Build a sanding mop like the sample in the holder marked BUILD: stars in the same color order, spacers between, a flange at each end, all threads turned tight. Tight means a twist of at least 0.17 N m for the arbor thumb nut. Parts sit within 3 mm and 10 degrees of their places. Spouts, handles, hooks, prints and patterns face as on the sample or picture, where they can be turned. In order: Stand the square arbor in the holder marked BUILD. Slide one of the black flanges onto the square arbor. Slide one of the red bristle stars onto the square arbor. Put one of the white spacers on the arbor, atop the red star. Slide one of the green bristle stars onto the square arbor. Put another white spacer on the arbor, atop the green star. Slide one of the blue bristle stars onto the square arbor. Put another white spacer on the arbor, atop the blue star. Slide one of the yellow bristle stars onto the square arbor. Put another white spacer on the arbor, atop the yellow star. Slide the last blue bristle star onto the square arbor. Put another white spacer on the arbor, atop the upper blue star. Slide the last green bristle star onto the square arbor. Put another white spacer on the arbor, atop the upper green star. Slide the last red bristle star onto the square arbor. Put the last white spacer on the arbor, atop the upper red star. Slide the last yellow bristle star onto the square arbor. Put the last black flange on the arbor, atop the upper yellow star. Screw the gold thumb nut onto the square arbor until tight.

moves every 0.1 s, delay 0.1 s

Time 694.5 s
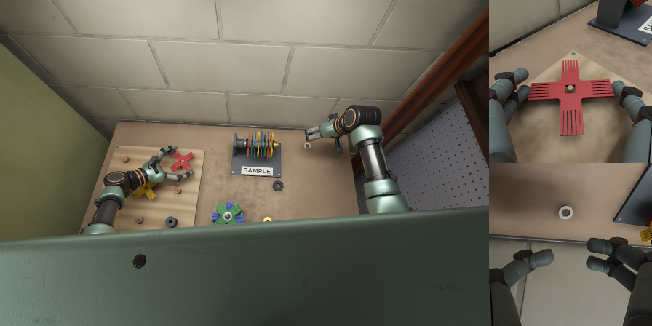C565 R565677361481592534403488477035t500473629i512525630m488525630e579619262 L438692342566547558562509422097t500558646i512444647m488443646e416621244 E496566

R496536506 Lt500500501i500499500m500505501
R498522504 Lt500495502i500501501m500507502
R499510501 Lt500492502
R500502500 Lt500488500i500507500m500510500
Lt500490500i500506500m500511500
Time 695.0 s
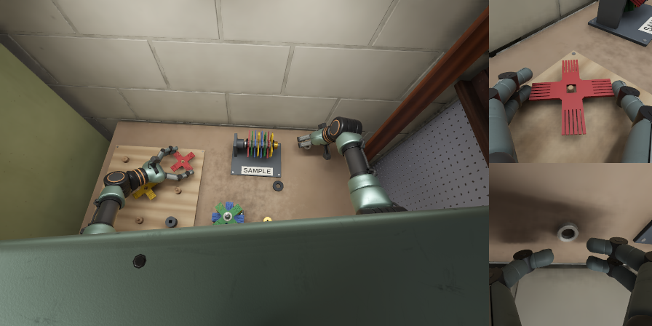C565 R564694365481592534403489477035t500473629i512525630m488525630e573619268 L438692342566547558562509422096t500559647i512448647m488444647e416621244 E496566

hold
Lm500513501
hold
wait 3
L500498499
L500491499
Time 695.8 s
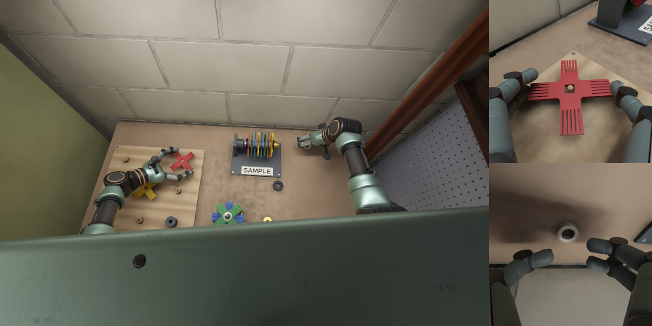C565 R564694365481592534403489477035t500473629i512525630m488525630e573619268 L438692342566547558562509422092t500557646i512453647m488443646e416621244 E496566

L502484498
L509477491500503500500
L516472483500507500500
L524470475501510500500
L529471470501512500500
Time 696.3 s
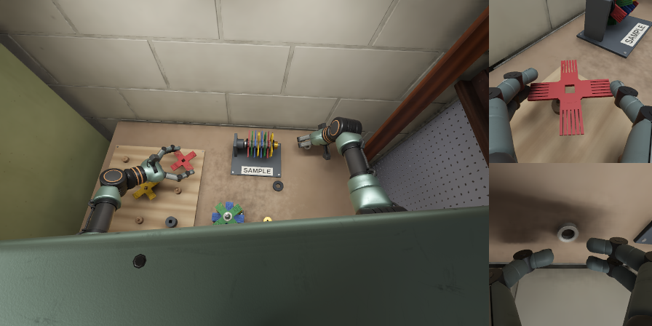C565 R564694365481592534403489477035t500473629i512525630m488525630e573619268 L441683339569547555558509419092t500557646i512453647m488443646e415620236 E496566

L531472469500513500500
L532472469500514499500
L532472470500514499500
L531472469500514500500
L532471468500514500500
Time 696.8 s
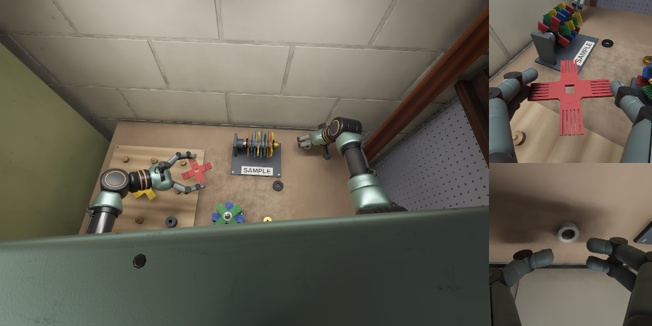C565 R564694365481592534403489477035t500473629i512525630m488525630e573619268 L460666321581547536535510407092t500557646i512453647m488443646e417620224 E496566

L532472469500514499500
L531473470500513499500
L532472469500513499500
L532471469500514500500
L531473470500514500500
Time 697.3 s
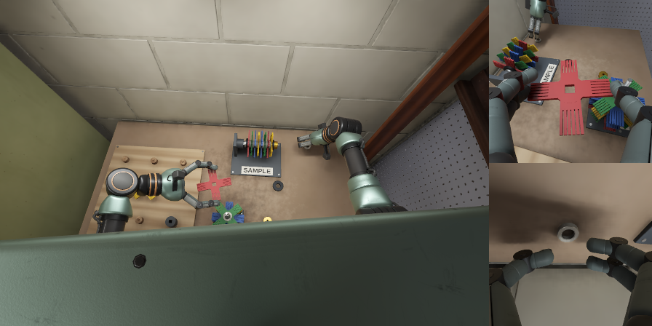C565 R564694365481592534403489477035t500473629i512525630m488525630e573619268 L477652304587547515512510401092t500557646i512453647m488443646e426620216 E496566

L527482474500514499500
L521494480500513499500
L512506488500510500500
L505512495500507500500
L501509498
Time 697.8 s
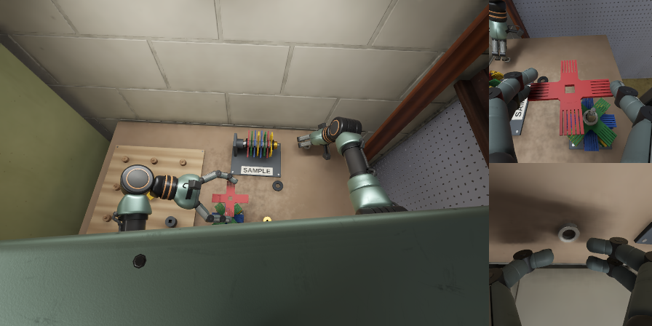C565 R563695365481592534403489477035t500473629i512525630m488525630e572619268 L488648294588547496490510401092t500557646i512453647m488443646e442621216 E496566

hold
hold
hold
L497502493499501500500
L493505487
